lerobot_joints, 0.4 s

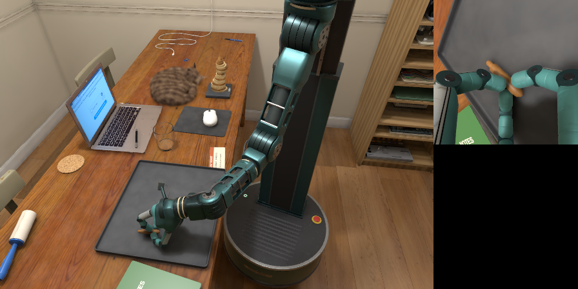R joints 14 22 70 -72 -57 -102, 560 -281 16, 21 -55 -81, -29 76 -59, 12, tips 0 -9 135, 15 8 137, -14 8 137. Torso joints 607. Base. Camera 940 133 827, -67 -32 -67, -42 91 -2
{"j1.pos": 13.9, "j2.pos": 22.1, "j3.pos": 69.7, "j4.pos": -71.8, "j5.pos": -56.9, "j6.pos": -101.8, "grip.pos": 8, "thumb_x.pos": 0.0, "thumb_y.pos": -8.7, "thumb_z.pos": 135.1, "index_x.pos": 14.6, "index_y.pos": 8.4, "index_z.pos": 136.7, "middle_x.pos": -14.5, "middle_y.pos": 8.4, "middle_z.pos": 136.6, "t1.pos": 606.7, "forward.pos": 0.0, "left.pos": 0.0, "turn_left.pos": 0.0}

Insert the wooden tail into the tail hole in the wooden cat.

{"j1.pos": 13.8, "j2.pos": 21.9, "j3.pos": 73.6, "j4.pos": -69.6, "j5.pos": -58.1, "j6.pos": -105.9, "grip.pos": 0, "thumb_x.pos": 0.0, "thumb_y.pos": -9.1, "thumb_z.pos": 134.9, "index_x.pos": 10.7, "index_y.pos": 6.0, "index_z.pos": 134.2, "middle_x.pos": -11.0, "middle_y.pos": 6.4, "middle_z.pos": 134.1, "t1.pos": 606.8, "forward.pos": 0.1, "left.pos": 0.0, "turn_left.pos": 0.0}
